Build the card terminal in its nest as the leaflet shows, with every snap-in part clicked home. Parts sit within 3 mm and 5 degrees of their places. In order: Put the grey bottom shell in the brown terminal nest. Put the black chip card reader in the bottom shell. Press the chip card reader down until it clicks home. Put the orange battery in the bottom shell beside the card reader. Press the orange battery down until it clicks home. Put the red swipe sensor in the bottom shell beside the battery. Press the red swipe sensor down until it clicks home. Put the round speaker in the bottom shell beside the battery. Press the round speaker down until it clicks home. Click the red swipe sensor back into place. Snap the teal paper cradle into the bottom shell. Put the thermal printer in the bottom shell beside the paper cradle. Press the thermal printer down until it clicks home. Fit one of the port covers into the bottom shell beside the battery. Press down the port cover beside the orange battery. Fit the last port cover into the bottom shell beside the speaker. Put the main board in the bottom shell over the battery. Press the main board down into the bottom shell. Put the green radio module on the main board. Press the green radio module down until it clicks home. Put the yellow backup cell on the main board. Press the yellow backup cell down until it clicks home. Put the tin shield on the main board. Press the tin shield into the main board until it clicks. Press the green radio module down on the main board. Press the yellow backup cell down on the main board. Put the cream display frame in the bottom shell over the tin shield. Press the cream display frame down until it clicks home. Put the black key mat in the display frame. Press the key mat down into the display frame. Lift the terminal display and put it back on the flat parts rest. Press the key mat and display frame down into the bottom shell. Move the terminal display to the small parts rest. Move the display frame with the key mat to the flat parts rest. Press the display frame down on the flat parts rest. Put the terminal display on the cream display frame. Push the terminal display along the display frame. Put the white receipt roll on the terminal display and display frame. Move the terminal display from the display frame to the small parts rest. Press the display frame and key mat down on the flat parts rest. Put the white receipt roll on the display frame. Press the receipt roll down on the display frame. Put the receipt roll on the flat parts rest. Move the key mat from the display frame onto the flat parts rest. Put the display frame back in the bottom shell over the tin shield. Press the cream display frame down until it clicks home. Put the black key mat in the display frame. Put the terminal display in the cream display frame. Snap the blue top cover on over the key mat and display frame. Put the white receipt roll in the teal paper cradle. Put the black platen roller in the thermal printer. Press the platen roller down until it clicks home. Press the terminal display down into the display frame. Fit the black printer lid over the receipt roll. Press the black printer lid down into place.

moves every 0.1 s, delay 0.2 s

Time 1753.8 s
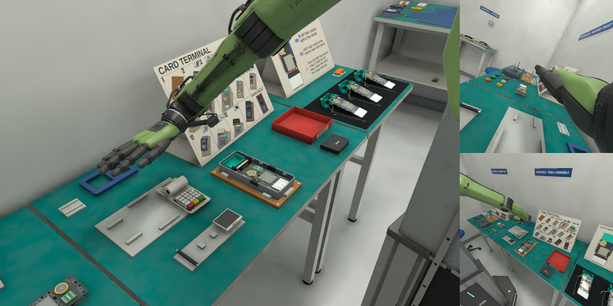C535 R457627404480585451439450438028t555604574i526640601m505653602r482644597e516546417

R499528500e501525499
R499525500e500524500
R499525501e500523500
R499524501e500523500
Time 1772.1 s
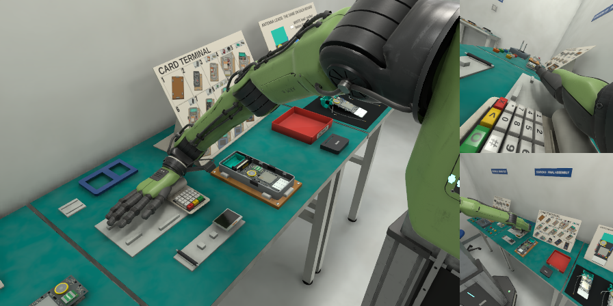C535 R455660404483588457438456435028t555604574i526640601m505653602r482644597e515576418

hold
hold
hold
R502500495
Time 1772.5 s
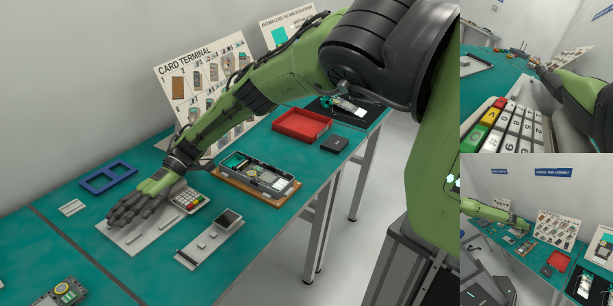C535 R455660404483588456438456435028t555604574i526640601m505653602r482644597e515576419

R502496496e502506493
R502491496e502501493
R502488496e502497494
hold
hold
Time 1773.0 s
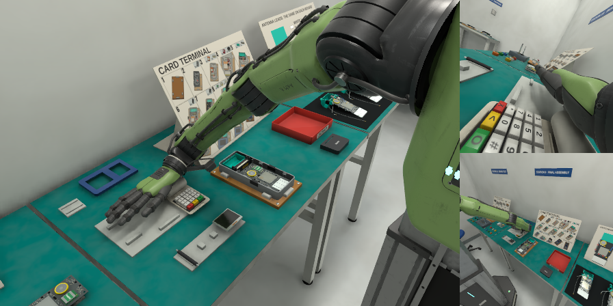C535 R455658403482587453439453437028t555604574i526640601m505653602r482644597e515575418

hold
hold
R500499500
R501499500
